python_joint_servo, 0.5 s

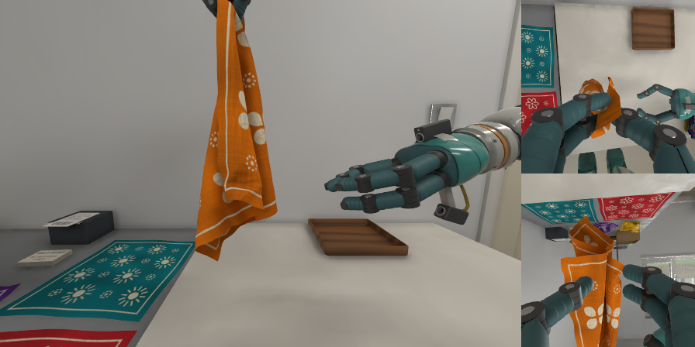R joints 48 70 -38 109 -39 49 20, 432 -106 1033, 2 95 -30, -100 3 0, 29, tips 0 -24 145, 12 23 147, -12 23 147. L joints 139 52 -88 85 -60 85 -31, 474 36 1264, 28 -17 -95, -10 -98 15, 0, tips 0 4 143, 12 -5 145, -12 -6 145. Torso joints 472. Base. Head 0 8. Camera 200 0 1084, 99 0 -14, 0 -100 0
right.servo_j([0.844, 1.230, -0.662, 1.895, -0.684, 0.851, 0.351])
right.gripper.move(0.029)
right.move_thumb(0.000, -0.024, 0.145)
right.move_index(0.012, 0.023, 0.147)
right.move_middle(-0.012, 0.023, 0.147)
left.servo_j([2.430, 0.915, -1.532, 1.483, -1.046, 1.479, -0.549])
left.gripper.move(0.000)
left.move_thumb(0.000, 0.004, 0.143)
left.move_index(0.012, -0.005, 0.145)
left.move_middle(-0.012, -0.006, 0.145)
torso.move(0.472)
base.move(0.000, 0.000, 0.000)
head.move(0.001, 0.139)

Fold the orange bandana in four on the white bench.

right.servo_j([0.859, 1.212, -0.664, 1.866, -0.678, 0.896, 0.331])
right.gripper.move(0.030)
right.move_thumb(0.000, -0.024, 0.146)
right.move_index(0.012, 0.024, 0.147)
right.move_middle(-0.012, 0.022, 0.147)
left.servo_j([2.400, 0.929, -1.487, 1.485, -1.050, 1.491, -0.907])
left.move_thumb(0.000, -0.006, 0.138)
left.move_index(0.012, 0.003, 0.141)
left.move_middle(-0.012, 0.002, 0.141)
